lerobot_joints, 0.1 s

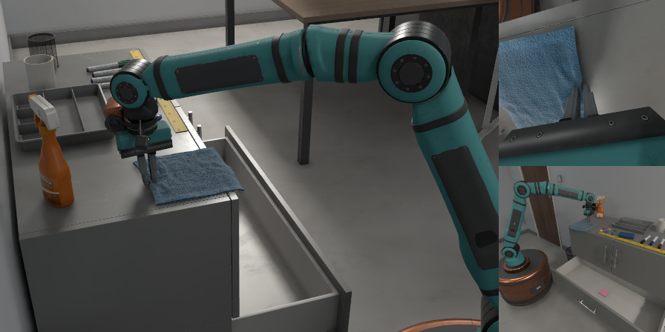R joints -99 23 83 -2 76 52, -55 796 527, 4 -4 -100, -73 68 -5, 7. Camera -1091 67 1276, 78 37 -50, 43 -90 1
{"j1.pos": -98.8, "j2.pos": 22.8, "j3.pos": 83.4, "j4.pos": -1.9, "j5.pos": 76.1, "j6.pos": 52.5, "grip.pos": 7}

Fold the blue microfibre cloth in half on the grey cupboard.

{"j1.pos": -99.5, "j2.pos": 24.1, "j3.pos": 81.4, "j4.pos": -1.9, "j5.pos": 76.9, "j6.pos": 53.1, "grip.pos": 7}
